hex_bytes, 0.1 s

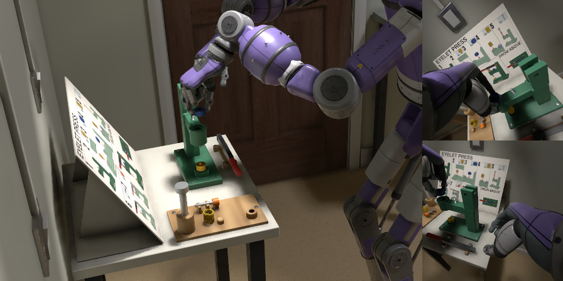R -44 740 1649, 11 88 -46, -97 0 -24, 30, tips 15 25 125, 21 69 125, 4 70 125, -12 70 122. L -82 707 1430, 1 100 -1, 95 -1 30, 12, tips 15 -27 124, 15 -64 125, 7 -45 63, -10 -43 55. Base. Camera 904, -4 49 87, 100 7 0

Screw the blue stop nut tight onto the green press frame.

800800800800800800AFD80080080080080080080080080080080080086D7D98097FE7E981AFFF800800800800800800800800800800800800800800800
